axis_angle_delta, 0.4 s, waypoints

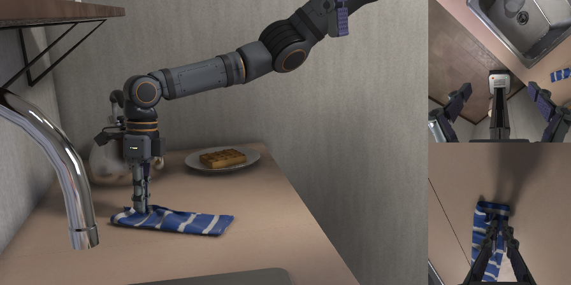R 509 -580 27, 17 0 -99, -88 -46 -15, 7. L 630 -15 358, 0 0 -100, 0 -100 0, 106. Camera 1095 157 394, -72 -64 -26, -65 76 -8

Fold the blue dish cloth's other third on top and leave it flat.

right position: -0.8 -0.4 -0.3; rotation: -0.48 0.88 -0.04 8.7; gripper: 1.4
left position: 0.0 0.0 0.0; rotation: -0.61 -0.77 -0.18 0.1
